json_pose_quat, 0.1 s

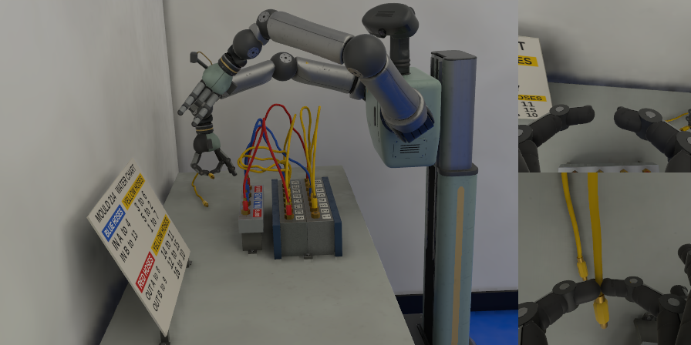R 673 -102 94, -6 7 -100, -95 -32 4, 0, tips 0 -13 129, 23 78 145, 0 4 132, -23 77 145. L 673 272 403, 70 -12 -70, -4 -99 12, 17, tips 0 18 129, 23 -102 129, 0 -17 131, -23 -102 130. Base. Camera 459 1930 726, 2 -95 -30, -100 -1 -5
{"right": {"position": [0.673, -0.102, 0.094], "rotation": [0.009, -0.812, 0.581, 0.046], "gripper": 0.000, "thumb": [0.000, -0.013, 0.129], "index": [0.023, 0.078, 0.145], "middle": [0.000, 0.004, 0.132], "ring": [-0.023, 0.077, 0.145]}, "left": {"position": [0.673, 0.272, 0.403], "rotation": [0.064, 0.923, 0.002, 0.379], "gripper": 0.017, "thumb": [0.000, 0.018, 0.129], "index": [0.023, -0.102, 0.129], "middle": [0.000, -0.017, 0.131], "ring": [-0.023, -0.102, 0.130]}, "base": [0.000, 0.000, 0.000]}

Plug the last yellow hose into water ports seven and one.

{"right": {"position": [0.671, -0.103, 0.137], "rotation": [0.025, -0.824, 0.566, 0.011], "thumb": [0.000, -0.004, 0.123], "middle": [0.000, -0.011, 0.121]}, "left": {"position": [0.673, 0.279, 0.402], "rotation": [0.063, 0.923, 0.002, 0.379], "thumb": [0.000, 0.019, 0.129], "index": [0.023, -0.103, 0.129], "middle": [0.000, -0.016, 0.131], "ring": [-0.023, -0.103, 0.129]}}
